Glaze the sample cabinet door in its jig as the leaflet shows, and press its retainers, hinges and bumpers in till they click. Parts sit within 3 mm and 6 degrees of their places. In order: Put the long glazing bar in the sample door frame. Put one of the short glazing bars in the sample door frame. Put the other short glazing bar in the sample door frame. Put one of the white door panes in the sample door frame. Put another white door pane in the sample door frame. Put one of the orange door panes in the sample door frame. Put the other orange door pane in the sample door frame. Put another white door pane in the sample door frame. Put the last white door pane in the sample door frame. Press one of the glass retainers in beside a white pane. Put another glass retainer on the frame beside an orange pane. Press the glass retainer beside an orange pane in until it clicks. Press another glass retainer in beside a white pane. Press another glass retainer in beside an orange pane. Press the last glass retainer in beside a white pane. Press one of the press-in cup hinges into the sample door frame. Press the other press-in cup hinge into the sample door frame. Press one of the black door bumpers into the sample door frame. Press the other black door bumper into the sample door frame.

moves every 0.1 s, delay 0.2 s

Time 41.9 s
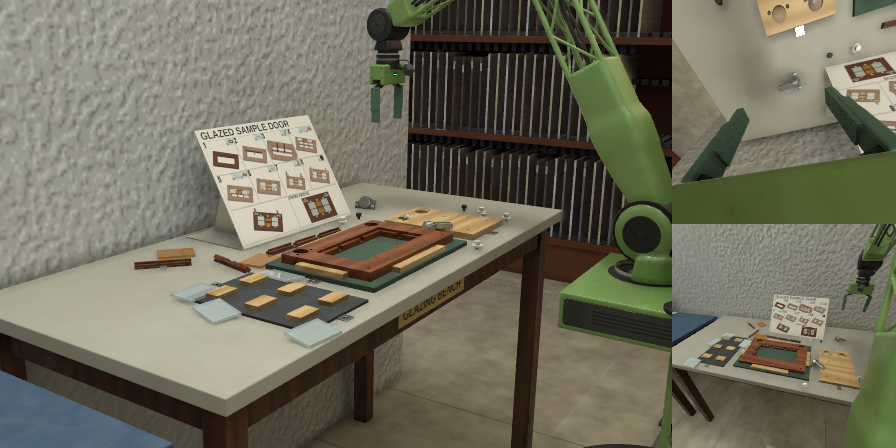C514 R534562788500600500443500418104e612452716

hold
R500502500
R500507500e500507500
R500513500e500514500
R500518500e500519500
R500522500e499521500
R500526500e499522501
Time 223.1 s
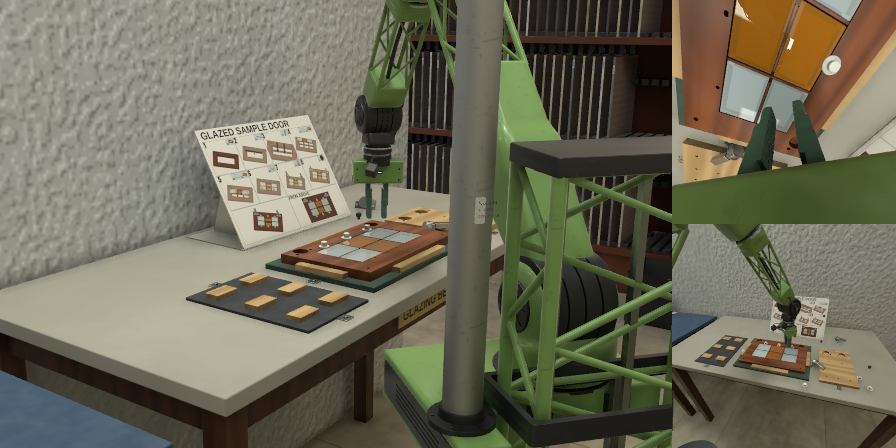C514 R525610691499600500400499496023e548458621

R538500533500510500500
R538501533500511500500
R538501533501511500500
R538500533501511500500
R538501533500510499500
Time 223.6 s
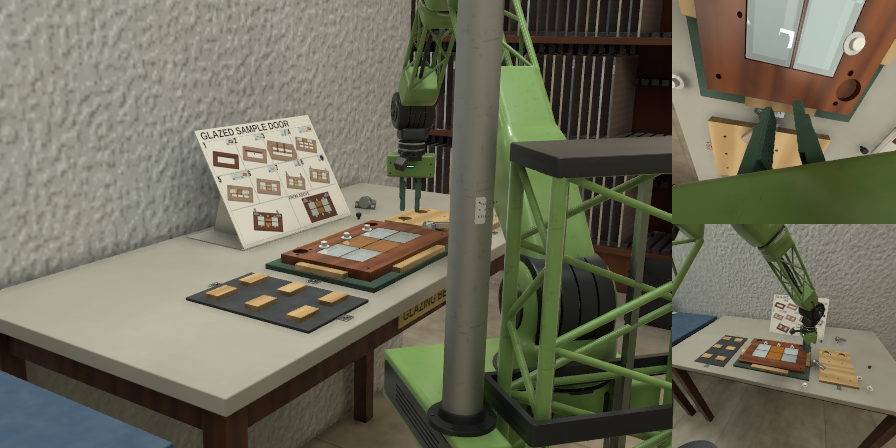C514 R546610709500600499401500516023e561464631

R538502534500510499500
R538502533501510500500
R538502533501510500500
R537502533500510500500
R537503534500510500500
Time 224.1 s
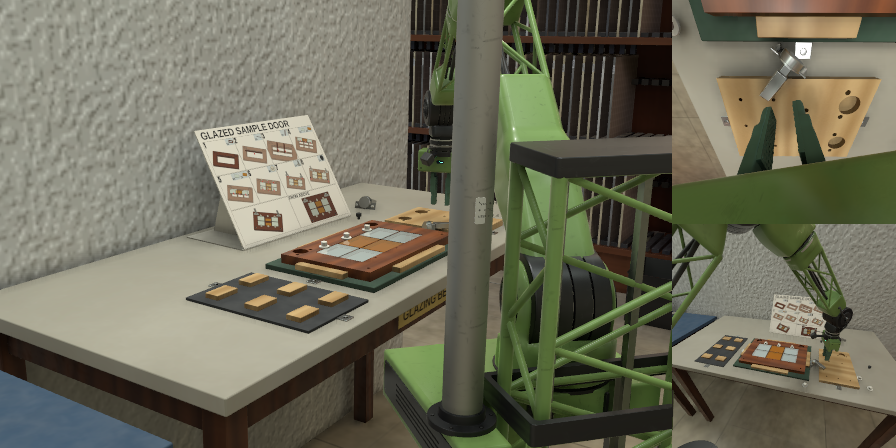C514 R567611728500600500406500535023e573471641

R538503534501509499500
R537504532501508499500
R532504528500507500500
R527503523500506500500
R519504517501504500500
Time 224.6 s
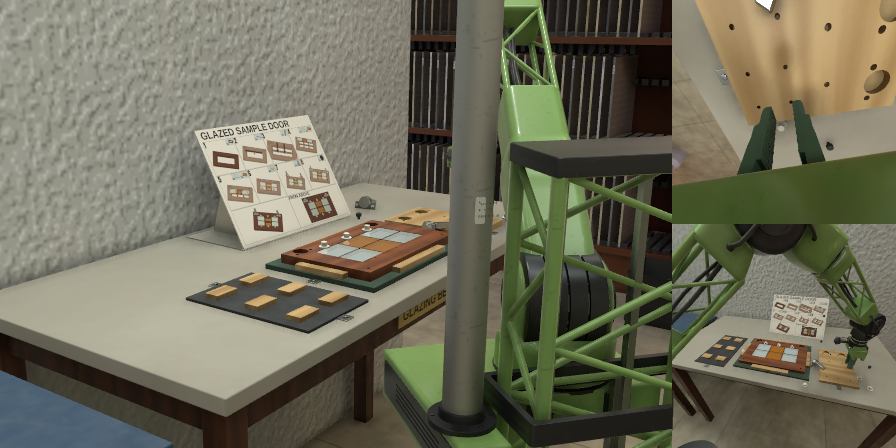C514 R587612746500600500414500551023e585482651

R513503511501503500500
R507503506
R503502504
hold
hold
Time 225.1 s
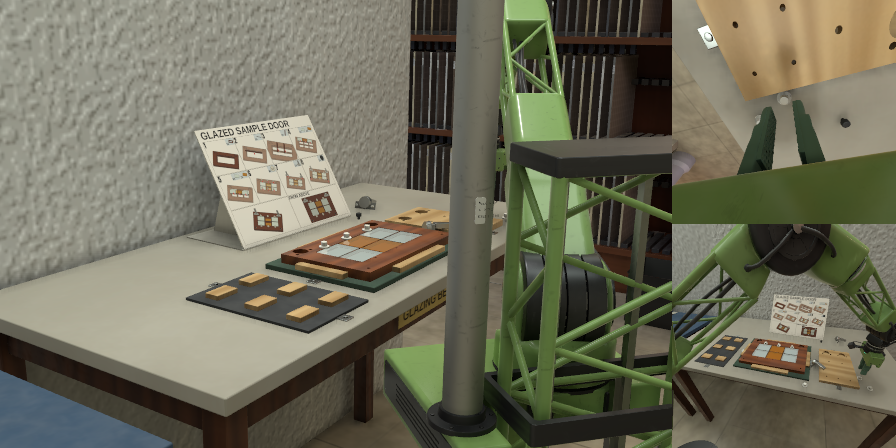C514 R597614754499600500418500557023e591489656

hold
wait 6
R500504500
R501509500
R501512501
R501513501
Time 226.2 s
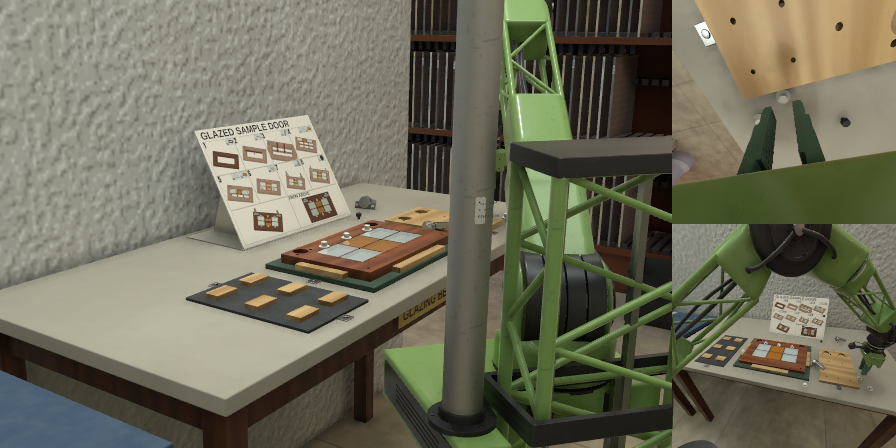C514 R597614754500600500418500557023e591489657

R500515501
R500516500
R500514500
R500510500
R500506500
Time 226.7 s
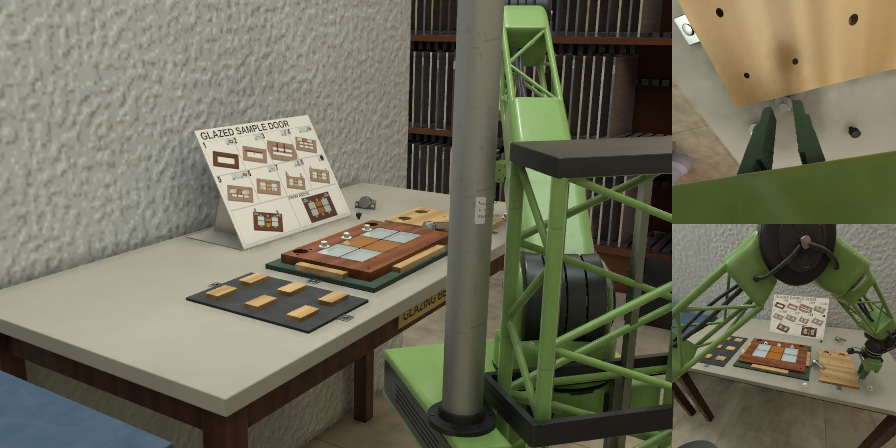C514 R597622755500600500418500557023e591493660

R500503500
hold
R500500500500500499477
hold
R500500500500500500500
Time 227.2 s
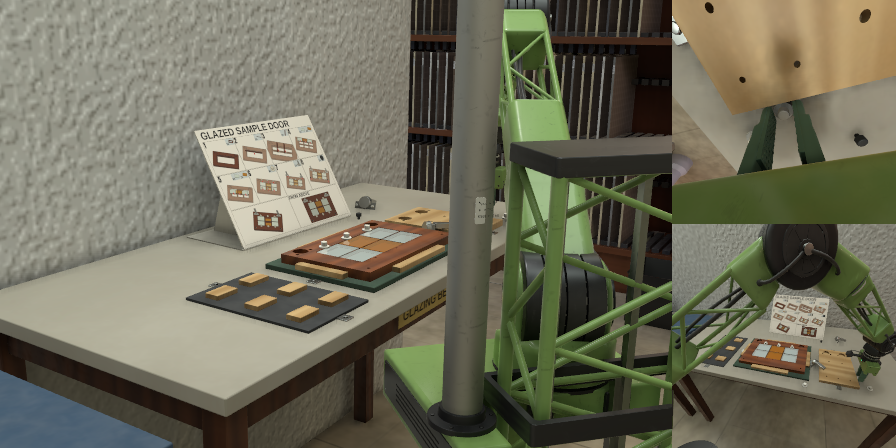C514 R597625755500600500418500557023e591495661

hold
hold
hold
hold
hold
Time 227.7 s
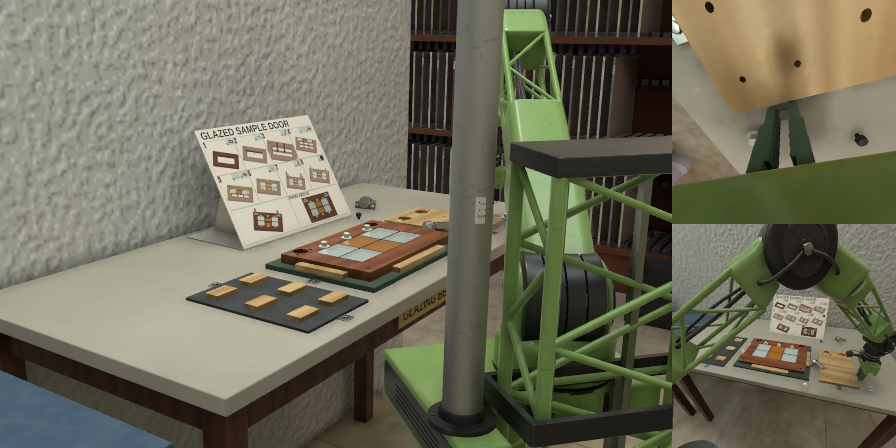C514 R598625755500600500418500557012e591495661

R500492500
R499484499
R495480493
R489481485500499500500
R482483474500494500500
R476485465500490500500
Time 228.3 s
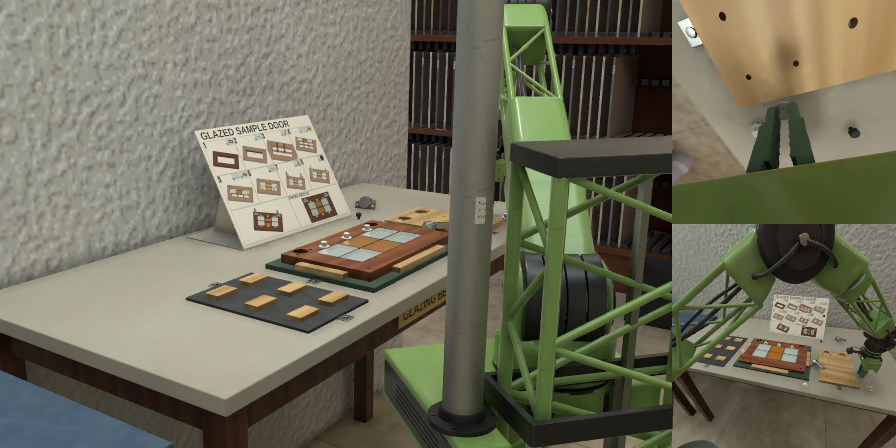C514 R597620753500600500418500557012e590491658

R473489461499488500500
R471492460499486500500
R471494460499485500500
R472495459499485500500
R472496459500485500500
